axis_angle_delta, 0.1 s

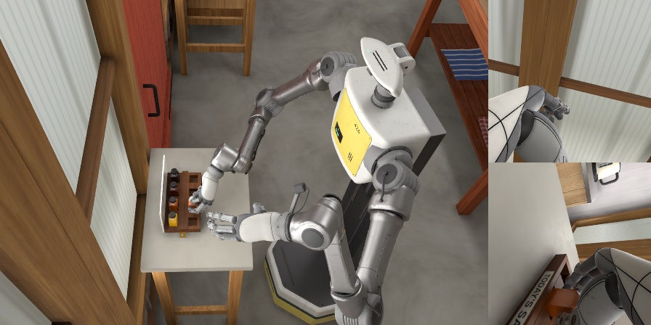R 640 -74 55, 65 -13 -75, 20 98 0, 26, tips 15 30 133, 25 72 135, 6 72 135, -12 47 60. L 585 281 610, 20 -73 -66, -98 -18 -9, 104, tips 9 10 133, 25 -112 135, 7 -113 135, -11 -113 131. Camera 755 815 1640, -18 -54 -82, -97 25 5

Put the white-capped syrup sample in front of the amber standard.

right position: 0.0 0.0 -0.1; rotation: -0.26 0.96 -0.07 0.2; gripper: 1.6; thumb: 0.0 0.3 -0.1; index: 0.0 -0.2 -0.1; middle: 0.0 -0.2 -0.1; ring: 0.0 0.0 0.0
left position: 0.1 0.0 0.0
